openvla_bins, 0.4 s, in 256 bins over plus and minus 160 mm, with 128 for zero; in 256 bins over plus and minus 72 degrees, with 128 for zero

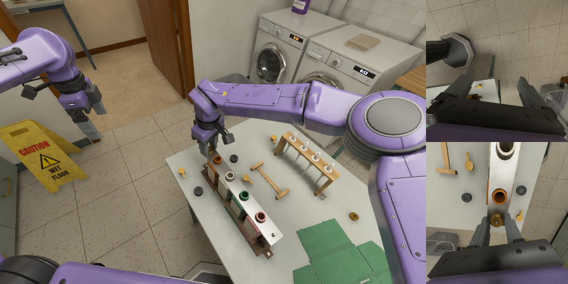R -14 22 622, 0 63 78, -66 59 -47, 34. L -342 -58 549, 0 63 78, -21 -76 61, 94. Base. Camera 649, 0 -62 -78

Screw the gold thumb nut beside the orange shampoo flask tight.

128 128 128 128 94 85 91 128 128 128 128 128 128 254 128 128 128
